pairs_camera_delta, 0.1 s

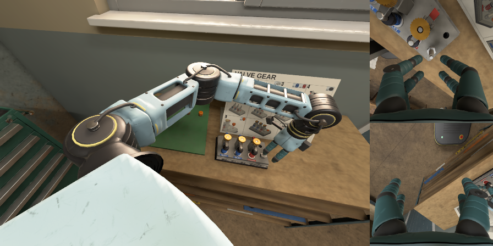R 416 227 151, 0 64 77, -63 -60 50, 112, tips 19 -66 131, 19 66 131, -19 66 131, -19 -66 131. L 336 112 508, 0 64 77, 83 -43 35, 32, tips 19 24 131, 19 -24 131, -19 -24 131, -19 24 131. Base. Head 51 50. Camera 567, 0 -64 -77

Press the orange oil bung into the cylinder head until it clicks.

R: position x=+0 y=+0 z=+0 | L: position x=-18 y=-42 z=-17 rotation rx=+0.0 ry=-0.1 rz=+0.2 grip=-1 thumb thumb_x=+0 thumb_y=+0 thumb_z=+0 index index_x=+0 index_y=+0 index_z=+0 middle middle_x=+0 middle_y=+0 middle_z=+0 ring ring_x=+0 ring_y=+0 ring_z=-1 | base forward=+0 left=+0 turn_left=+0.0
